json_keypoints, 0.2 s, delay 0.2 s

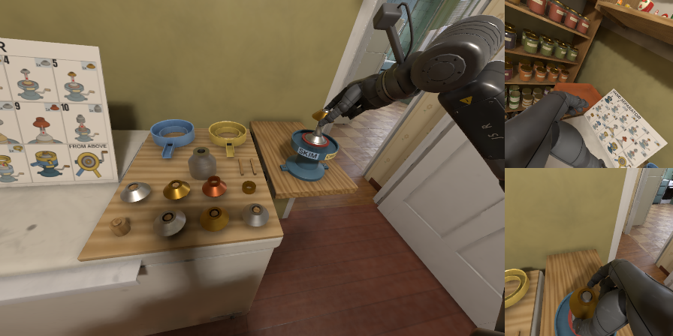R 555 -359 174, 37 42 -83, 76 -65 1, 36, tips 15 11 125, 15 79 126, 6 44 66, -10 41 59, -21 40 54. L 257 344 423, 82 -35 -46, -40 -92 -1, 96, tips 15 12 123, 21 -106 124, 4 -106 125, -13 -107 122, -28 -104 102. Base. Head -20 24. Camera 228 -32 330, 70 -31 -64, -33 -94 10
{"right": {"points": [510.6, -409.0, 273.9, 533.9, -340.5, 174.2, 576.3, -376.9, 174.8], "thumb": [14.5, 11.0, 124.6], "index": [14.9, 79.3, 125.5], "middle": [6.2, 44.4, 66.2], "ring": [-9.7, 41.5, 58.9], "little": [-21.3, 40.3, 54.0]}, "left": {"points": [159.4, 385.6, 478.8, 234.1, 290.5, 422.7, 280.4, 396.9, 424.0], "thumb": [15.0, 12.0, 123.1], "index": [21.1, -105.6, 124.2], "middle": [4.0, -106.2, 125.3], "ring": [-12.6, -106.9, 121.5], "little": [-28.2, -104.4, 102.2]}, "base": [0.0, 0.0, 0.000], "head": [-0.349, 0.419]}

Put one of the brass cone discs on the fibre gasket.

{"right": {"points": [510.3, -409.6, 228.7, 539.3, -346.1, 129.1, 570.3, -372.6, 129.5], "thumb": [14.4, 17.8, 124.5], "index": [15.2, 73.9, 125.3], "middle": [6.2, 44.6, 65.9], "ring": [-9.8, 40.9, 59.1], "little": [-20.7, 39.5, 54.7]}, "left": {"points": [159.4, 385.6, 478.8, 234.1, 290.5, 422.8, 280.3, 396.8, 423.9]}, "base": [0.1, -0.1, 0.000]}
